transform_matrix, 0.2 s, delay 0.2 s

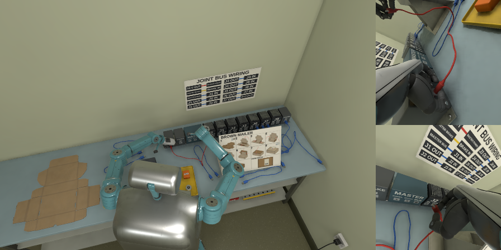R 612 -145 198, 2 5 -100, 98 -20 1, 3, tips 18 34 106, 18 58 108, 6 45 63. L 616 102 33, 24 8 -97, -33 94 0, 14, tips 17 -26 106, 17 -68 108, 6 -43 76. Base. Camera -323 -247 1492, 62 14 -78, 15 -99 -5
right matrix: 0.202 0.979 0.017 0.612 0.978 -0.203 0.049 -0.145 0.051 0.006 -0.999 0.198; gripper: 0.003; thumb: 0.018 0.034 0.106; index: 0.018 0.058 0.108; middle: 0.006 0.045 0.063
left matrix: -0.914 -0.329 0.237 0.616 -0.319 0.944 0.081 0.102 -0.251 -0.002 -0.968 0.033; gripper: 0.014; thumb: 0.017 -0.026 0.106; index: 0.017 -0.068 0.108; middle: 0.006 -0.043 0.076
base: 0.000 0.000 0.000

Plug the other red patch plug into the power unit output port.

right matrix: 0.202 0.979 0.017 0.610 0.978 -0.203 0.049 -0.139 0.051 0.007 -0.999 0.189; gripper: 0.000; thumb: 0.018 0.040 0.104; index: 0.019 0.052 0.104
left matrix: -0.914 -0.347 0.212 0.608 -0.339 0.938 0.073 0.094 -0.224 -0.005 -0.975 0.064; gripper: 0.015; thumb: 0.018 -0.026 0.106; middle: 0.006 -0.045 0.077
